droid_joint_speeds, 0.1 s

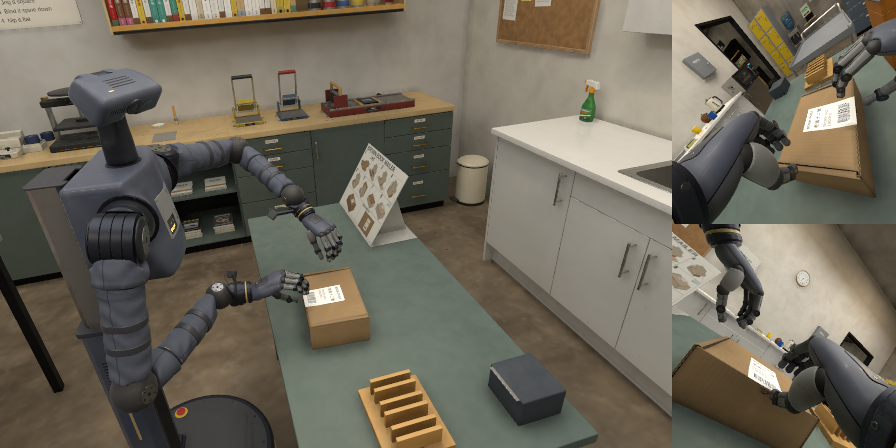R joints -8 19 -54 119 -76 -57 77, 422 -38 913, 76 2 -64, 64 2 77, 34, tips 15 22 125, 21 71 126, 4 72 125, -13 71 122, -27 74 109. L joints 74 53 -99 109 69 -18 6, 519 92 938, 17 -26 -95, -52 80 -31, 29, tips 15 -24 124, 21 -68 125, 4 -68 125, -13 -67 122, -27 -70 109. Torso joints 747. Base. Camera 395 -1054 1664, 12 87 -47, 98 -17 -6

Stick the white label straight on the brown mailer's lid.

[0.06, -0.13, 0.00, -0.29, -0.19, -0.01, 0.26, 0.66, 0.000, 0.000, 0.000, 0.000, 0.000, 0.000, 0.000, -0.012, 0.000, 0.000, 0.000, 0.000, -0.010, 0.005, 0.000, 0.04, -0.11, -0.15, -0.05, 0.26, 0.14, -0.36, 0.78, 0.000, -0.018, 0.000, 0.000, 0.015, 0.000, 0.000, 0.015, 0.000, 0.000, 0.027, 0.000, 0.000, 0.025, 0.001, 0.000, 0.000, 0.000, 0.00]
